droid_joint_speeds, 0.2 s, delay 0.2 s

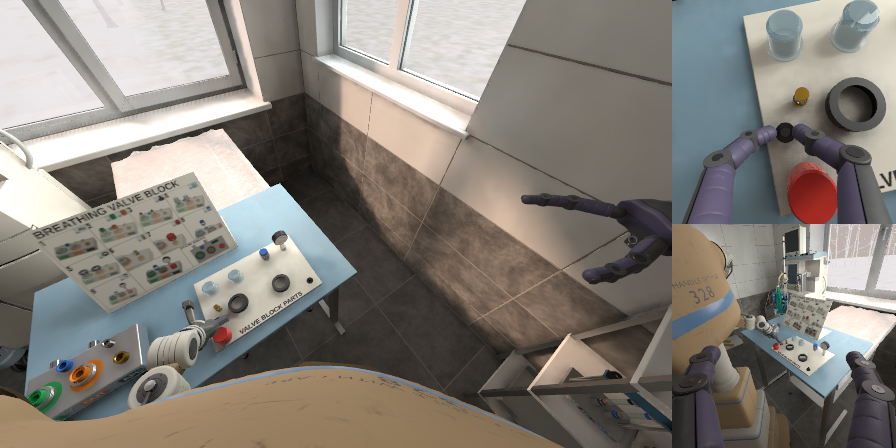R joints 21 78 -8 100 -70 66 132, 301 -305 469, -1 98 -19, 99 -2 -12, 126, tips 0 -74 146, 0 74 147. L joints -32 1 5 108 14 -48 104, 247 383 26, 45 25 -86, 48 -88 0, 15, tips 0 17 145, 0 -15 146. Torso joints 755. Base. Camera 87 3 729, 62 4 -78, 7 -100 0

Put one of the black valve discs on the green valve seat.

[0.00, 0.00, 0.00, 0.00, 0.00, 0.00, 0.00, 0.00, 0.000, 0.000, 0.000, 0.000, 0.000, 0.000, 0.00, 0.00, 0.00, 0.00, 0.00, 0.00, 0.00, 1.00, 0.000, -0.018, -0.001, 0.000, 0.016, -0.001, 0.000, 0.000, 0.000, 0.00]
